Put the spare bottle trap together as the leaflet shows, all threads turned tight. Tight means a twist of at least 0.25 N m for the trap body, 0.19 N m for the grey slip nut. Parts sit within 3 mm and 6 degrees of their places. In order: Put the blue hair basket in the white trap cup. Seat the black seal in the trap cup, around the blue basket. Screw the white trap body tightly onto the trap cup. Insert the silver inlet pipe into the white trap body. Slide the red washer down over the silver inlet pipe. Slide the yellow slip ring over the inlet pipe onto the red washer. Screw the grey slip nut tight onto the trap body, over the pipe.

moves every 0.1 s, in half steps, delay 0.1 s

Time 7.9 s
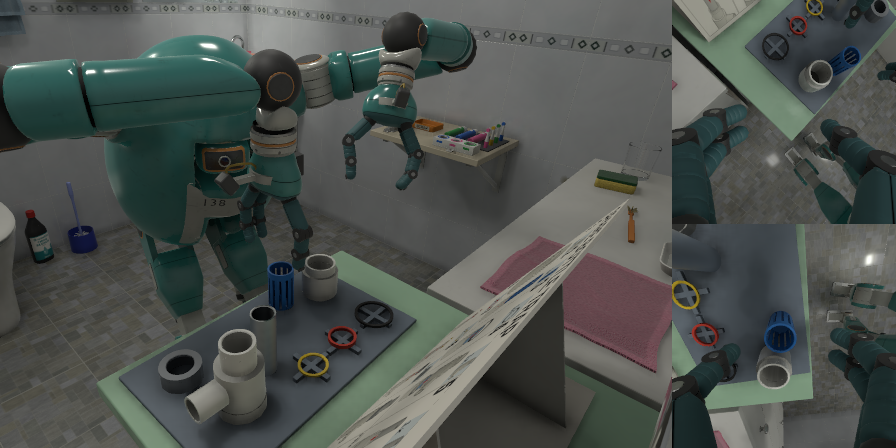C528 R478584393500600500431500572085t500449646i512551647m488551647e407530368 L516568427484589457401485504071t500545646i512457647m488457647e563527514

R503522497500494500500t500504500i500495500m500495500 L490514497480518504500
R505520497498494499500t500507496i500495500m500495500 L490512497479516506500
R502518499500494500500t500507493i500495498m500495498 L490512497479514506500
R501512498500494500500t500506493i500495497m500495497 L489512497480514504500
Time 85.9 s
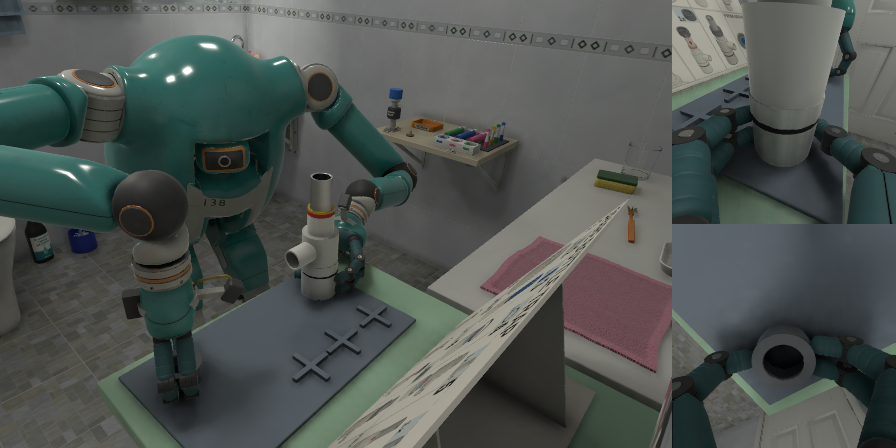C528 R452608354500600500532500405046t500467632i512530631m488530631e378542367 L493604404466520408406500535050t500534645i512467646m488466646e543609524

Rt500510495i500491497m500491496
R500498500t500510494m500491497
R500490500
R500478500500498500500
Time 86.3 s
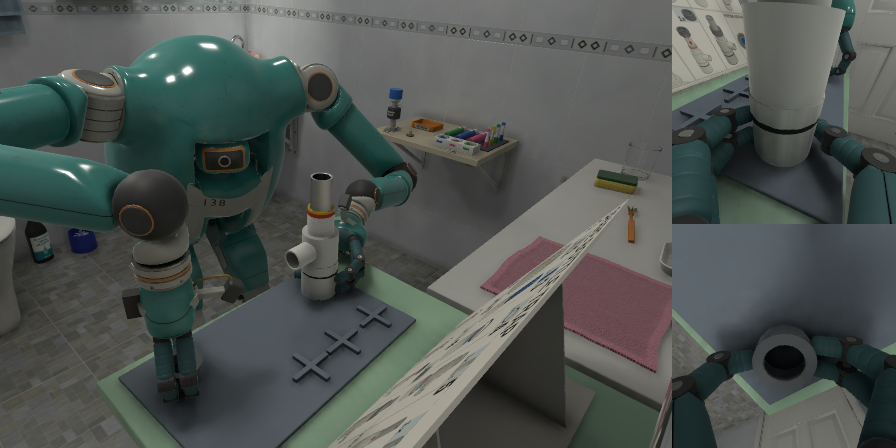C528 R452607354500600500532500405044t500469630i512530630m488530630e378542367 L493604404466520408406500535050t500534645i512467646m488466646e543609524

R501460502500488500500
R506440508500480500500
R518426518500472500500
R527418529500464500500
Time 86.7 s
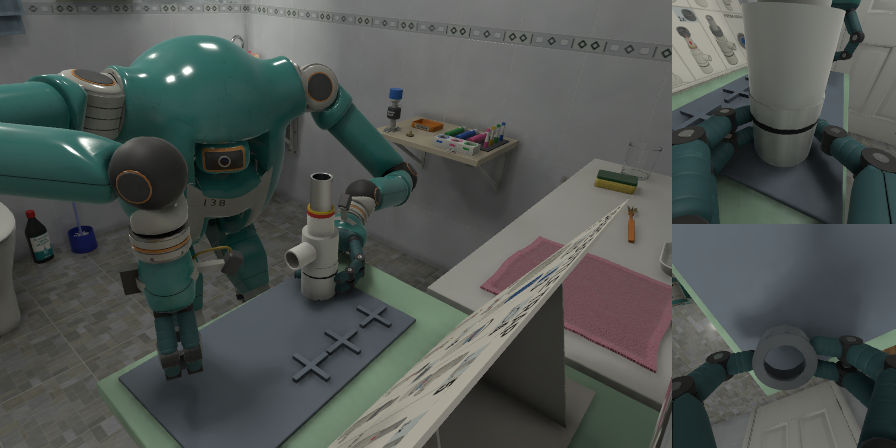C528 R453597355500600500542500409044t500469630i512529630m488530630e378539367 L493604404466520408406500535050t500534645i512467646m488466646e543609524

R536420540500462500500
R540424546500462500500
R543430551500462500500e546472501
R546432554500462500500e553468504
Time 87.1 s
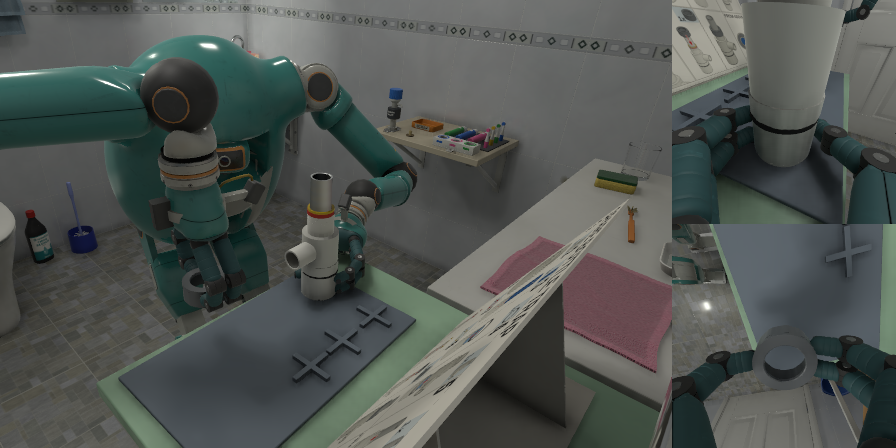C528 R460582363500600500563500422044t500469630i512529630m488530630e385534367 L493604404466520408406500535050t500534645i512467646m488466646e543609524

R548436554500462500500e557474505
R552438557500462500500e562472508
R553442560502462501500
R555444560502462499500
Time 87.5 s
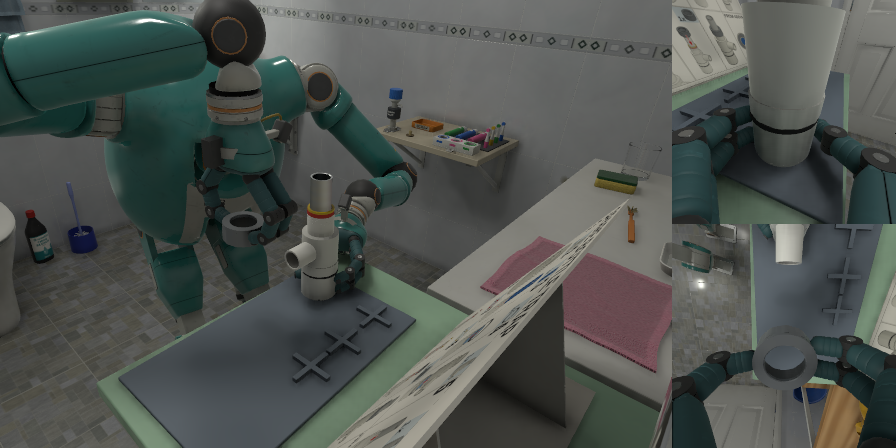C528 R471566377500600500584500446044t500469630i512529630m488530630e397528368 L493603404466520408406500535050t500534645i512467646m488466646e543609524

R554450562501462498500e562458523
R556452563500462500500e562452529
R557458565500462500500
R557468565501462498500
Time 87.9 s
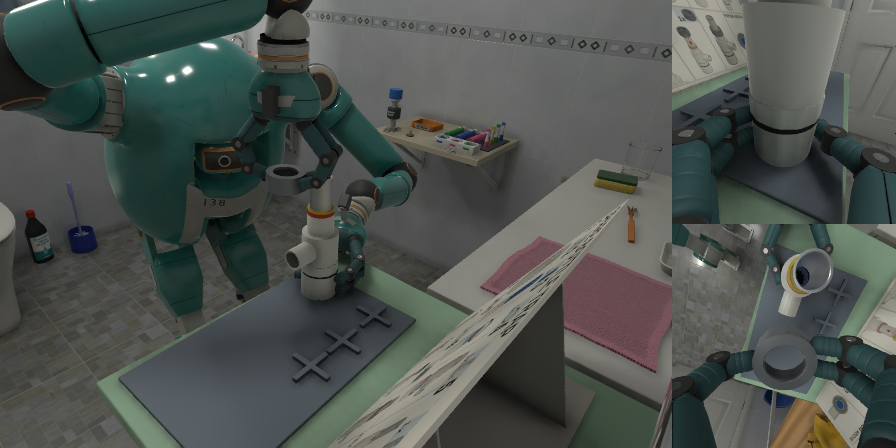C528 R483555390500600500596500472044t500469630i512529630m488530630e411520373 L493603404466521408406500535050t500534645i512467646m488466646e543609524

R550486557501462498500
R539504545501464498500
R522516525501470498500
R508520509501478498500
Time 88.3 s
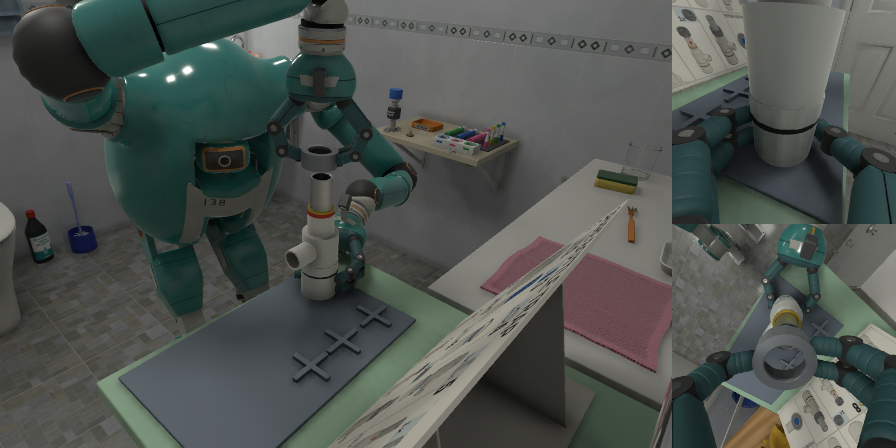C528 R493553402500600500600500500044t500469630i512529630m488530630e424518378 L493604404466520408406500535050t500534645i512467646m488466646e543609524

R502514501
hold
R500500500500500500500
hold
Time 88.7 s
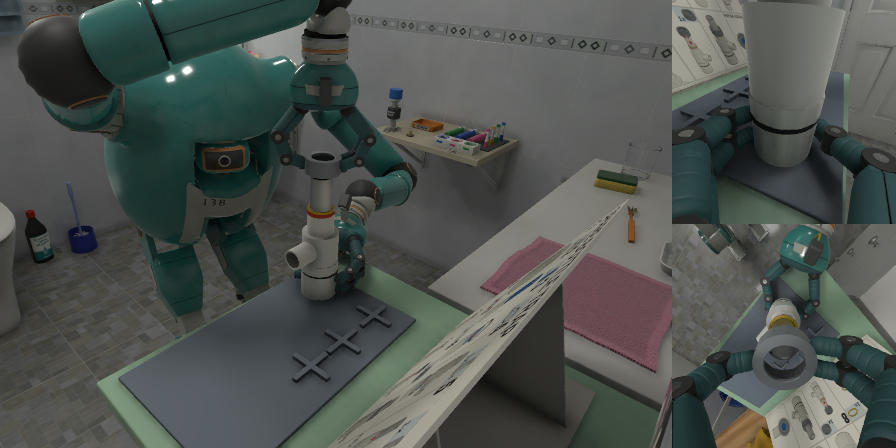C528 R494556402500600501600500507044t500469630i512529630m488530630e425520378 L493604404466520408406500535050t500534645i512467646m488466646e543608524

hold
R498502499
R498506501501500498500
R498512501
